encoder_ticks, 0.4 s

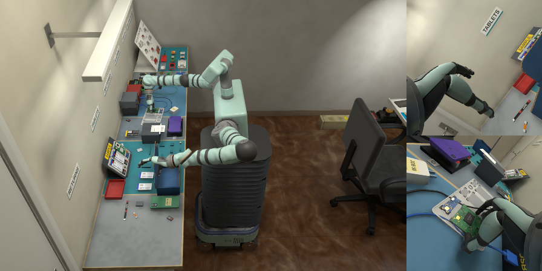R joints 53 53 -34 38 139 -112 -60, 514 -421 5, -12 0 -99, 9 100 -1, 34, tips 13 8 92, 13 72 95, 6 37 54. L joints 64 132 -73 141 4 -23 111, 424 395 275, 56 5 -83, -82 17 -55, 81, tips 13 10 103, 18 -89 104, 3 -89 105. Torso joints 244. Base. Camera 186 1482 1450, -1 -75 -66, -100 1 0
2649,2653,1659,2479,3625,773,1361,34,13,8,92,13,72,95,6,37,54,2780,3547,1213,3647,2094,1784,3315,81,13,10,103,18,-89,104,3,-89,105,244,0,0,2048

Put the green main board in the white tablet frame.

2646,2663,1660,2500,3630,770,1376,36,13,6,93,13,72,94,6,37,57,2781,3547,1213,3647,2094,1785,3315,81,13,10,103,18,-89,104,3,-89,105,244,0,0,2048
